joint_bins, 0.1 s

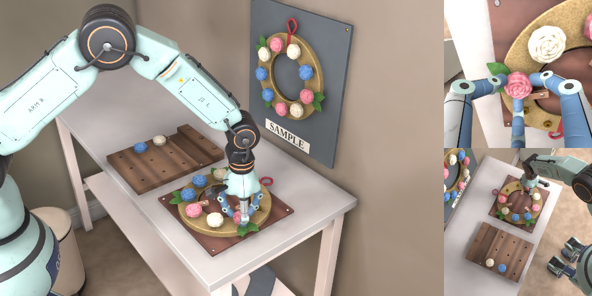R joints 5 37 93 1 40 -85, 519 -44 24, 1 0 -100, 18 98 0, 34, tips 0 -25 145, 23 13 145, -21 12 145. Torso joints 256. Base. Camera 253 -860 790, 22 81 -55, 96 -27 -2

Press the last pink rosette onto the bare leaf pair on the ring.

128 126 129 128 129 128 35 128 128 128 128 128 128 128 128 128 128 128 128 128
